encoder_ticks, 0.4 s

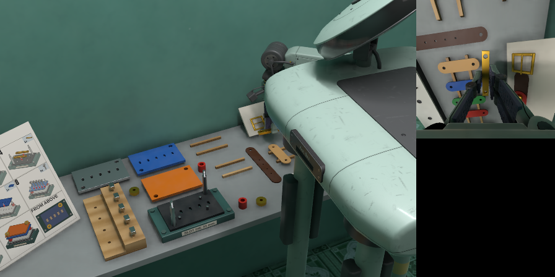R joints 63 100 -84 115 -79 91 -37, 667 -37 849, 1 0 -100, 100 -1 1, 13. Torso joints 594. Base. Camera -632 519 1774, 80 -21 -57, -29 -96 -5
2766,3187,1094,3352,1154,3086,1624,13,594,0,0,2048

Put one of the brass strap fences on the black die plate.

2716,3251,1190,3451,1262,3106,1774,7,594,0,0,2048
